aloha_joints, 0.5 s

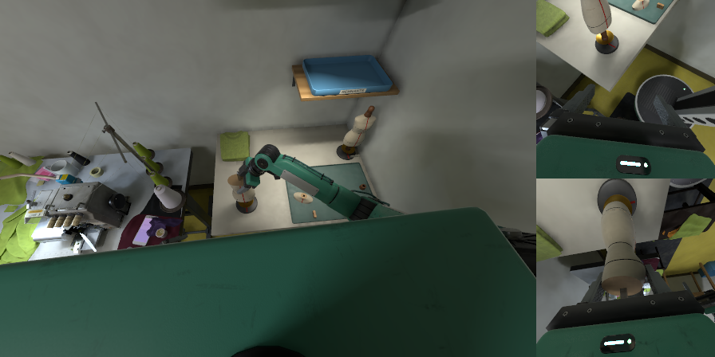R joints 28 16 -53 97 50 -72 -35, 493 56 241, 3 57 -82, -100 3 -2, 70. L joints -49 21 11 127 61 -56 101, 248 254 206, 39 -54 -74, -89 -42 -16, 110. Torso joints 900. Base. Camera 118 -23 915, 49 -5 -87, -12 -99 -1
[-0.849, 0.365, 0.194, 2.221, 1.067, -0.979, 1.761, 1.00, 0.481, 0.272, -0.926, 1.687, 0.870, -1.254, -0.619, 0.64, 0.900, 0.000, 0.000, 0.000]

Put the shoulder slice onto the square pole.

[-0.849, 0.364, 0.193, 2.222, 1.066, -0.979, 1.762, 1.00, 0.476, 0.307, -0.912, 1.722, 0.888, -1.263, -0.621, 0.80, 0.900, 0.000, 0.000, 0.000]
